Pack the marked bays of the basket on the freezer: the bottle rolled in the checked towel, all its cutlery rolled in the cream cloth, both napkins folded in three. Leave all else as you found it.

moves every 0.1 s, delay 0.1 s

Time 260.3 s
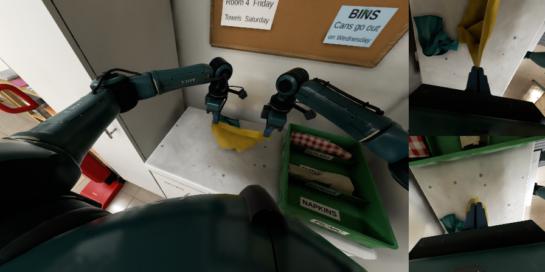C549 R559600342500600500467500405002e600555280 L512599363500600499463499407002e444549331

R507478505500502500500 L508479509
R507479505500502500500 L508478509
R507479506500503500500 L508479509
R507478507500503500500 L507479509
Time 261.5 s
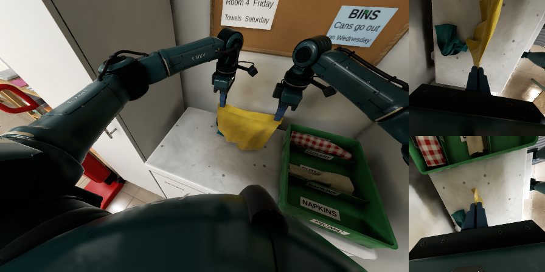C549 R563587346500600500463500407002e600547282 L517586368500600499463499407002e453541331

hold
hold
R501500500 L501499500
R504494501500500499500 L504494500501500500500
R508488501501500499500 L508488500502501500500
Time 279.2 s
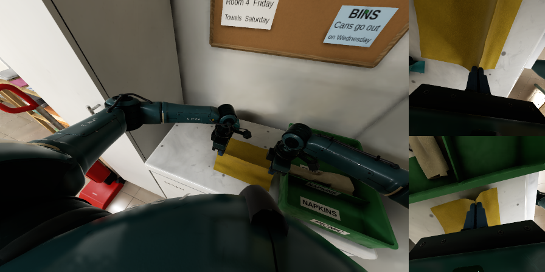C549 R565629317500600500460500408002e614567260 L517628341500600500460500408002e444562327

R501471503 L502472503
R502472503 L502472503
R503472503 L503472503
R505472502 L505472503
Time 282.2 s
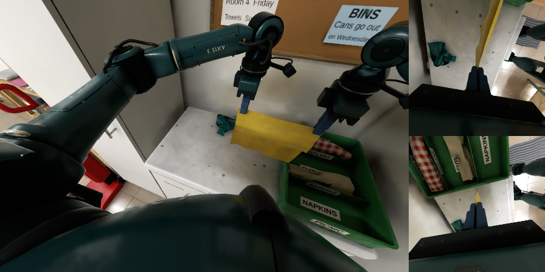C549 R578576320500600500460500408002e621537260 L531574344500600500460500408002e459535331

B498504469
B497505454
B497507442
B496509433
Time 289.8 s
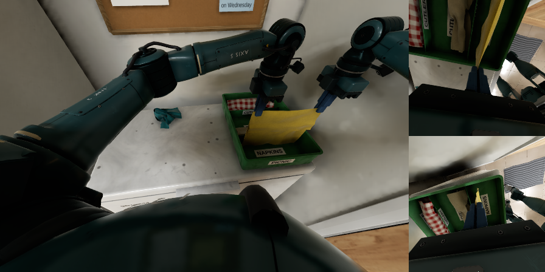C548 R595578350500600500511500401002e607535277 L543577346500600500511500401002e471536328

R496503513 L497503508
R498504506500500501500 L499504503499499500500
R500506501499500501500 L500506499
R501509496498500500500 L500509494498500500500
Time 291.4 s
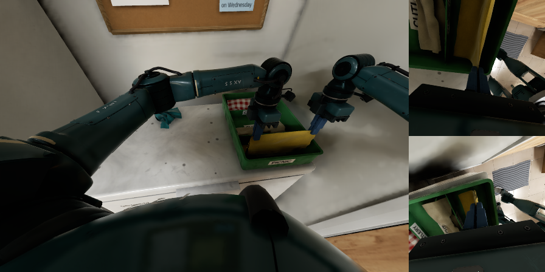C549 R596597336501599484511484402002e612544271 L544596330502599484512484402002e469549327

R501514486497500499500 L501514486496500500500
R501514486497500500500 L501513486497500500500
R502514487497500500500 L502514486498500500500
R502514488 L501513487498500499500
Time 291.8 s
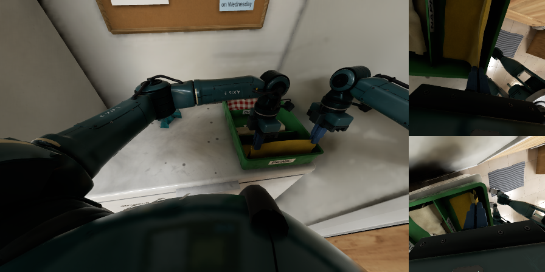C549 R597603329502598479511479403002e615547268 L545602324502598480512479403002e469553327

R502513488498500500500 L501513488497500500500
R500507493 L501508493498500500500
R500503497
L500500499
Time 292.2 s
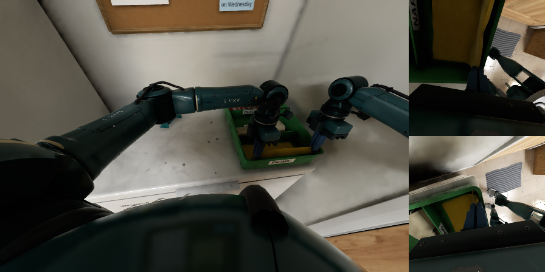C549 R597606327502598478511478403002e616548266 L545605321502597477512477403002e469555326

hold
hold
hold
R499502505499500499500 L499503506
R499505510 L499506511
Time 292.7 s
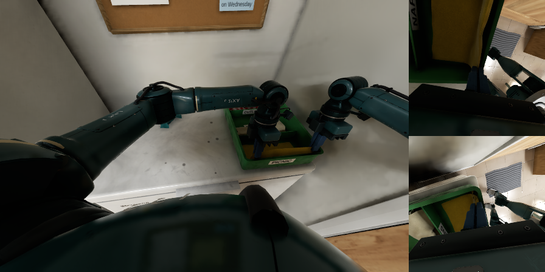C548 R597606328502597478511477403002e615548267 L545605322503597477511477403002e469555326

R499508513499500500500 L498508514499500500500
R499508512499500500500 L499507513
R498508511 L499507512
R498508511 L499508512
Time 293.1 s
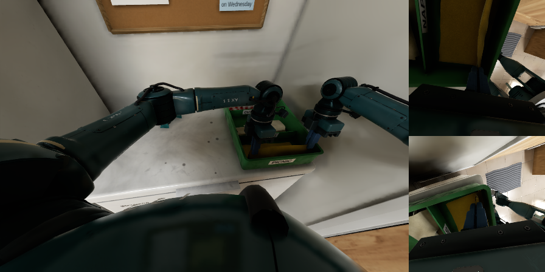C549 R596609333503597476511476404002e610550272 L544608327502597476511476404002e469556326

R499508512 L498509513
R499508512500500500500 L499509513
R499509511 L499509513
R499509511 L499508512
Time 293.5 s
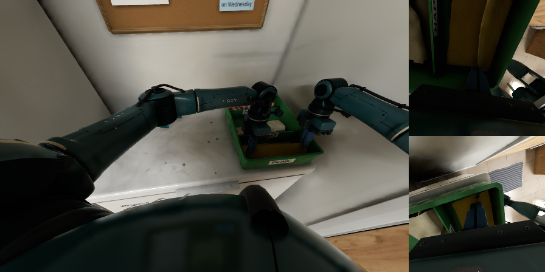C549 R596614338502597476511476404002e606551276 L544612333503597476511476404002e470557325

R499509511 L498509512
R499508510 L498509511
R499509509501500500500 L498509511
R498509509 L499509510501500500500
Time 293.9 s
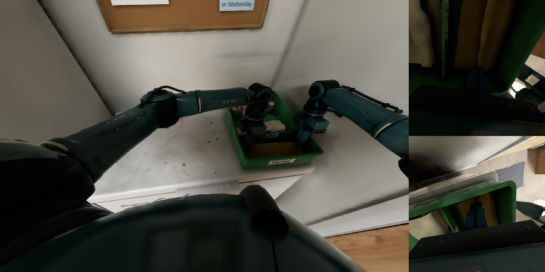C549 R595617342503597476511476403002e601552280 L543615337503597476511476404002e471558324

R499509508501500500500 L499509509
R499508507501500500500 L500508508501500500500
R499508507 L500507507502500500500
R499507506502500500500 L500507506
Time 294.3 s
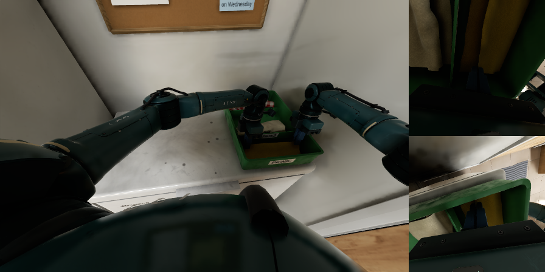C549 R595620345502597478511477403002e596554283 L543619341502598478511478403002e473558324

R500506505 L499507505
R501505504 L499506504501500500500
R500504502 L500504503
hold
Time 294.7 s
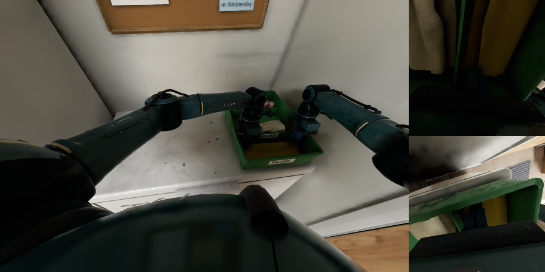C549 R595622346502598479511479403002e594555284 L543621343502598479511479403002e473559323

L500500500
hold
hold
R499499500 L500498499
R500493496 L501493495
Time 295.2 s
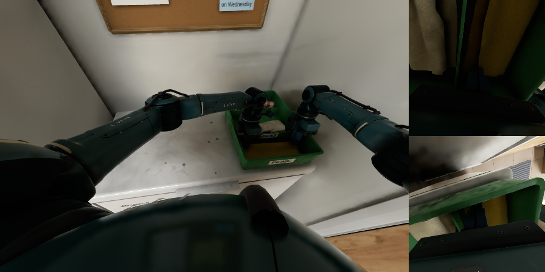C549 R594622346502598479511479403002e594555284 L543621342502598479511479403002e473559323

R501486492 L501486491
R502481489 L501482489
R501481489e519489488 L501481489
R501481489501500500500 L501481489
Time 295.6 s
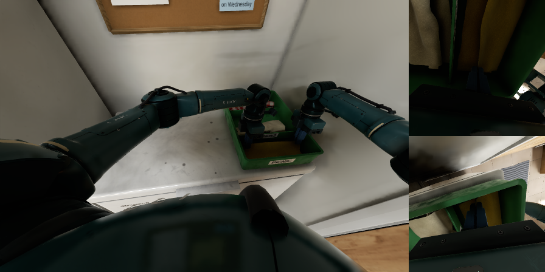C549 R595616342503598479511479403002e602552279 L543615338502598480511479403002e471557325

R502480489 L501480488501500500500
R502479489502500501500 L501479488
R501479489502500501500 L502479488501500501500
R501480490 L502480489502500501500
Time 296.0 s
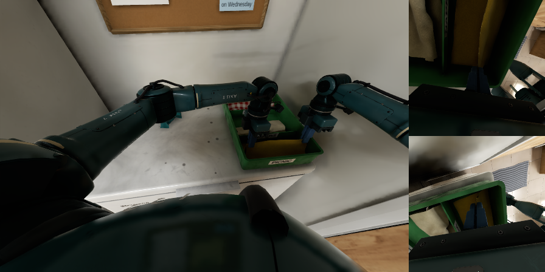C549 R596607338502598482511482402002e609548274 L544606334502598481512481403002e469553326

R501480492501500500500 L501480491502500500500
R501479495502500500500 L500479494502500500500
R500478497502500500500 L500478497
R500481497502500501500 L501481497501500500500
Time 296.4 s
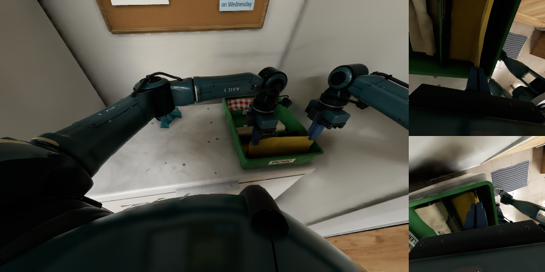C549 R596597335502599485511485402002e613545270 L544596331502599484512484402002e469549327

R500485497 L501485497501500500500
R501494496 L501493495
R501502494499500500500 L500502493499500500500
R501509492498500500500 L500510492498500500500
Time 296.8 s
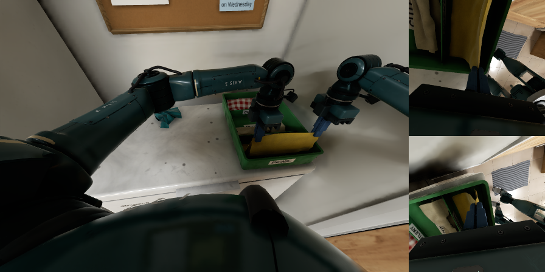C549 R596595334501599485511485402002e615544268 L544594329502599485512485402002e469548327

R501512491497500499500 L501513492497500500500
R501513491497500499500 L501512491
R501511492497500500500 L501510492498500500500
R501510492498500500500 L501510492498500500500
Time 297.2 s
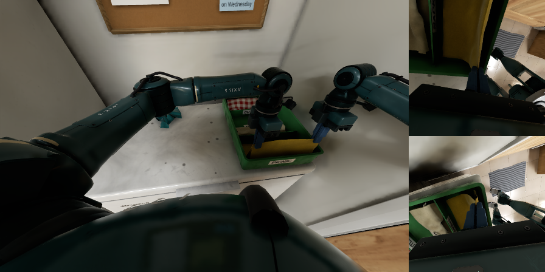C549 R596600330502598482511481402002e615546267 L545599325502598482512482402002e469551327

R501509493498500500500 L501509493497500500500
R500506496 L501505495
R500502499499500500500
hold
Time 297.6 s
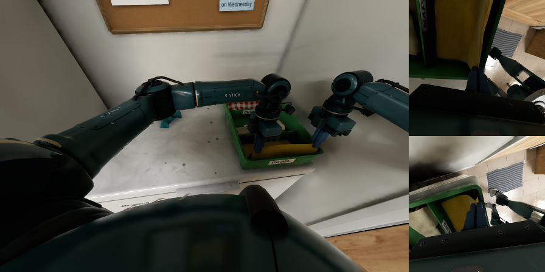C549 R597603328502598480511479403002e616547266 L545601323502598479512479403002e469552326

hold
hold
hold
hold
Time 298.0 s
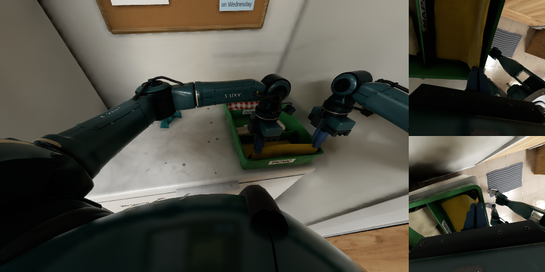C549 R597603328502598479511479403002e616547266 L545601323502598479512479403002e469552327

hold
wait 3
R499490507502500500500 L499490508502500500500
R498480515505500500500e497489506 L498481515505500500500
R498475519506500501500e496484508 L497476518506500500500
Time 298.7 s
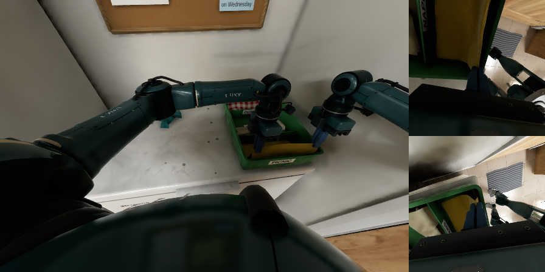C549 R596600330502598481511481402002e615545268 L545599325502598481512481403002e469550327

R498477518506500501500e496487507 L498477518506500501500
R498479518505500501500 L498479518505500501500
R498479518505500500500 L498480518505500501500
R498480519505500500500 L498480519505500500500
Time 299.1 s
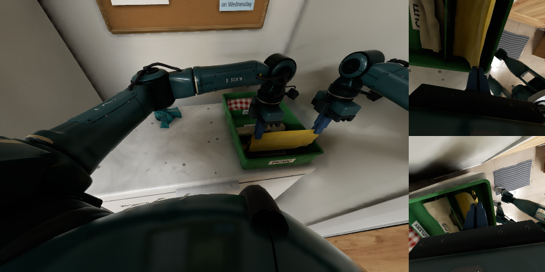C549 R595589339501599490511490401002e613540271 L544588333501599490512490401002e469543328

R498480519505500500500 L498480519505500500500
R498484517505500501500 L498484517504500501500
R498487514504500501500 L499488515504500501500
L500494508
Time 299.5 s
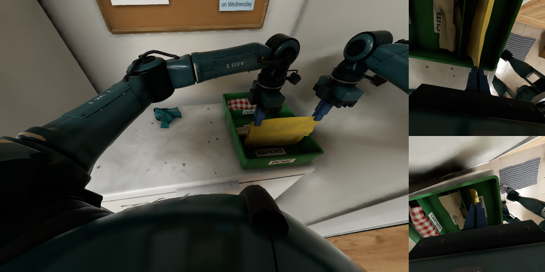C549 R595583345500600496511496401002e610537274 L543582340500600495512495401002e470538328

R500500501500500500500 L500500501500500500500
R501507496498500499500 L500507495498500500500
R501512492497500499500 L501512492497500500500
R501515490496500500500 L501514490496500499500
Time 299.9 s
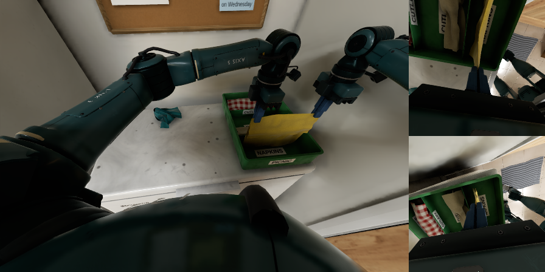C549 R595584345501600495511495401002e610538274 L543582340500600495512495401002e470539328

R502515488496500500500 L502515488496500499500
R502515487496500500500 L501515486496500499500
R501516486496500499500 L501515485496500500500
R502517484496500499500 L502516484496500500500
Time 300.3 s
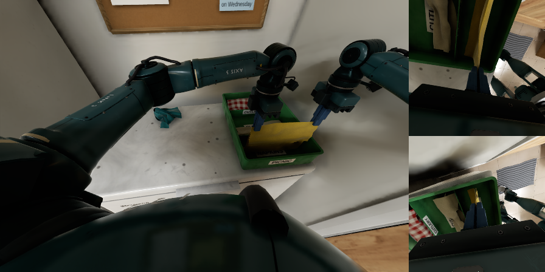C549 R595590340501599490511490401002e612541272 L543589335501599489511489401002e469544328

R502516484496500500500 L502516483496500500500
R502515484496500500500 L502516484496500499500
R501514486496500500500 L501514486496500499500
R501513487497500500500 L501513487496500500500
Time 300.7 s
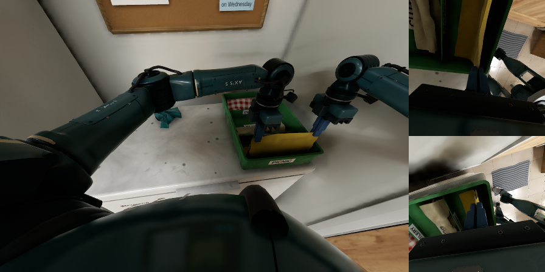C549 R596597333501599483511483402002e614545269 L544596328502599483511483402002e469549327

R501512489497500500500 L501512489497500500500
R501511490497500499500 L502511490498500500500
R501510492 L501509492498500500500
R501506495499500500500 L500505495
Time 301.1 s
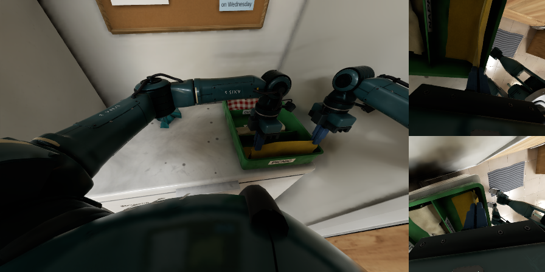C549 R596601329502598480511480403002e615547267 L545600324502598480511480403002e469552327

L500502498
hold
hold
hold
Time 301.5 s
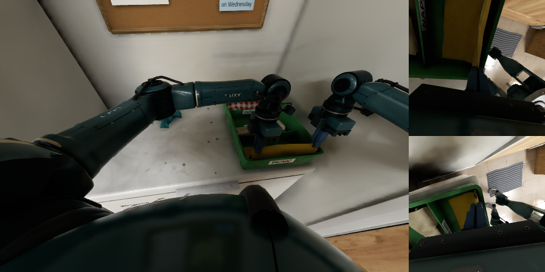C549 R597602328502598479511479403002e616547266 L545601323502598479511479403002e469552327

hold
hold
R499503505 L500503505
R499507509499500500500 L499507510499500499500
R499509511 L498509513
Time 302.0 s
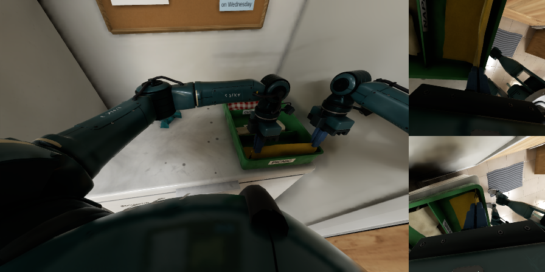C548 R596604330502598479511479403002e614548268 L545602325502598479511479403002e469553327

R498509511499500499500 L498509513
R498509511499500499500 L499509512499500500500
R499509511499500500500 L499509512
R499509512 L499509512
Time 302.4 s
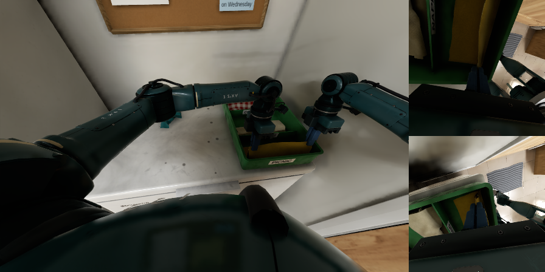C549 R596607335502597477511477403002e609549273 L544606330503597477511477403002e469554326

R499509512499500500500 L499509512500500500500
R499510511 L499510511
R499510510 L498510511499500500500
R499510510 L498510510
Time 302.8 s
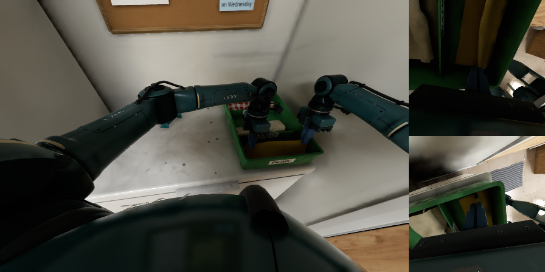C549 R595612339502597476511476404002e604551278 L544610335503597476511476404002e470555325

R498509510 L499510510500500500500
R498510509 L499510510501500500500
R499510508 L499510510
R499510508501500500500 L499509509501500500500
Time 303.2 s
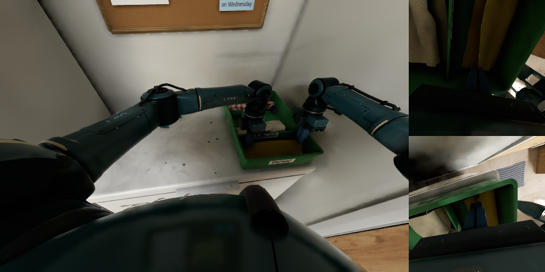C549 R595615343502597476511476403002e599552281 L543614339503597476511476404002e472556325

R500509508 L499509508
R499509507501500500500 L500509506501500500500
R499508506501500500500 L500509506
R499508505 L499508505502500500500
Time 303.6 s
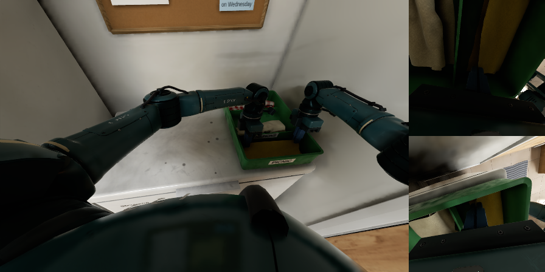C549 R594619346502597478511478403002e594553284 L543618342503597477511477403002e473557324

R500507504501500500500 L499507505
R499507504501500500500 L499507504
R500506503 L500506504
R500504502501500500500 L500504502501500500500
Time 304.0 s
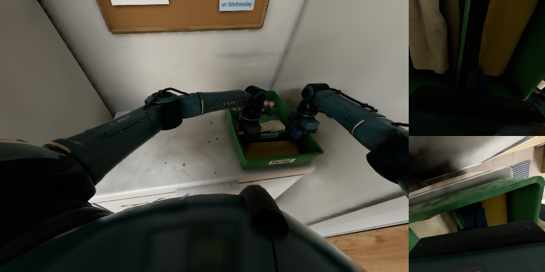C549 R594622348502598479511479403002e592554285 L542621344503598479511479403002e474558323

hold
hold
hold
R500502501 L500501502
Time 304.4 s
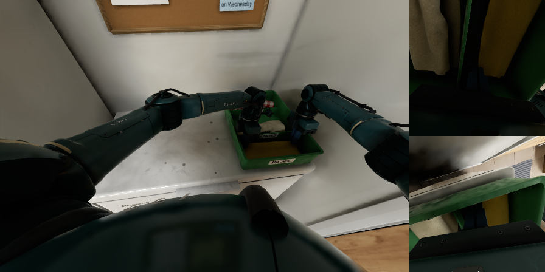C549 R594622348502598480511479403002e592555285 L543621344503598480511479403002e474559323

R500503502500500500511 L500503502500500500511
R499503502 L500503502
R500502502
R500500502 L500500502
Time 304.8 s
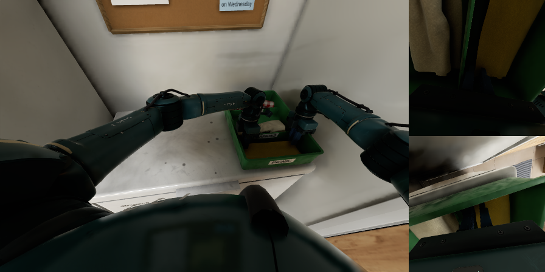C549 R594624349502598479511479403013e590555286 L542622345503598480511479403013e474559323

R499497502 L500497502
R499493503501500500500 L500493503
R500490503502500500500 L499490503502500500500
R501485502503500501500 L499486503503500501500
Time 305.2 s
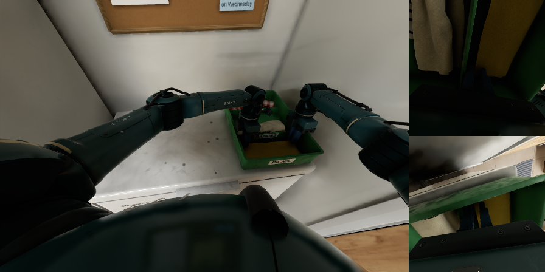C549 R594621350502598481511481402013e590554286 L542619346502598481511481402013e474557324

R500481502504500501503e518488492 L500482502504500501503
R501476501505500501500 L500477501505500501500
R500474500505500500504 L500473500505500500500
R500473499504500500500 L500473499504500500500
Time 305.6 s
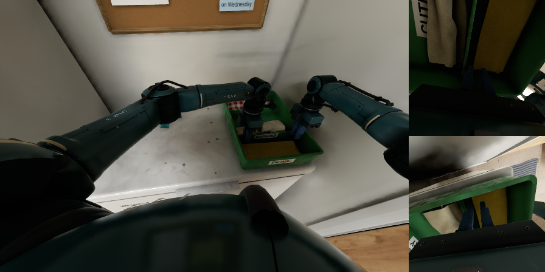C549 R594612350501599487511487401018e598549282 L542611346502599487512487402016e472553326

R500474499504500500500 L500474499504500500504
R501476498504501501500 L500477499504501501500
R499479497504502501505 L499479498503502501503e499492502
R495480495504505501500 L495482496503505500500
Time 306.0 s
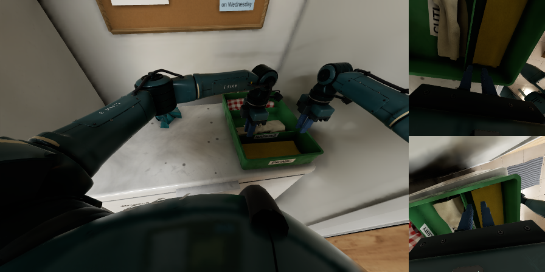C549 R594602349501600493510493401023e604545278 L542601346501600493510493401023e470548327

R489482493503508500503 L488484495503508500504
R481484491503510500500 L479485494503510500500
R474486489503510500503 L473487492503510500503
R470487487503510500500 L468489491503510500500
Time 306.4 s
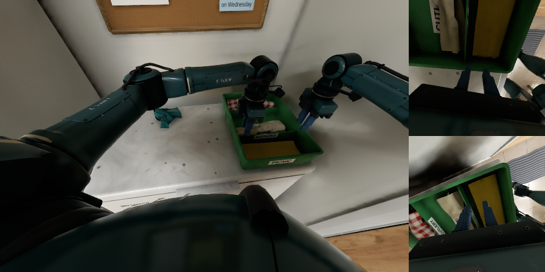C549 R587595346500600498497498400029e609544274 L534595343500600498498498400030e461546330

R468489486502509500500 L467491491502510500500
R479494490501506500500 L478495494501506500500
L491499498
R500501500
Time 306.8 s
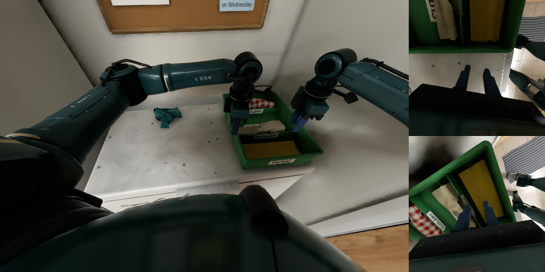C549 R578592341500600500488500401029e610544273 L525592340501600500488500401030e451545331

hold
hold
hold
L488500512501507502500
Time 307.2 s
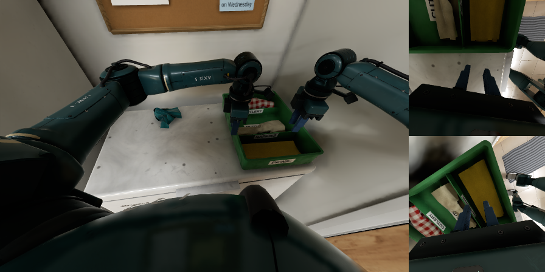C549 R578592342500600500488500401029e610544273 L525592341500600500488500401030e451545331

L476501524502514504497
L469502530502516505500
L469503529502516505500
L470502528503516505500
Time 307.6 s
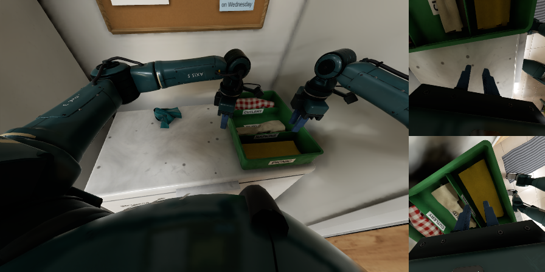C549 R578592342500600500488500401029e610544273 L514593351494600503468501405027e445543331

L470503528503517505500
L470504528502517504500
L470505528502516504497
L470504528502516505500
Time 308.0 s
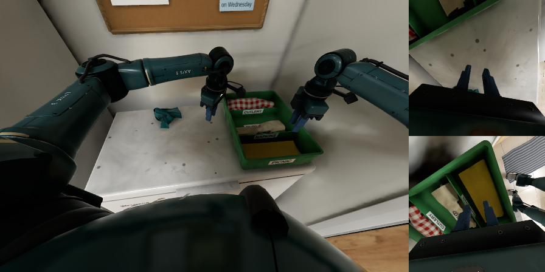C549 R578592342500600500488500401029e610544273 L502594363489599508446501416027e438542331

L470504527503516505497
L470505527503515503500
L470506527503514502500
L470507526503514502500
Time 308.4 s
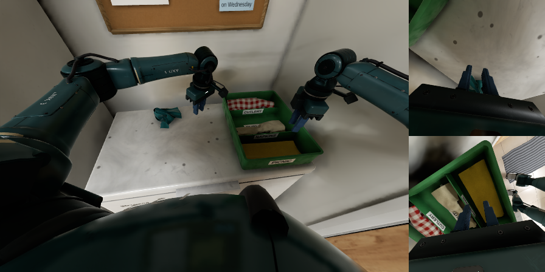C549 R578592342500600500488500401029e610544273 L489596374487598514429500429024e431541330

L470508526504514503500
L470508526504514502500
L470509526504514502497
L470510526504513502500
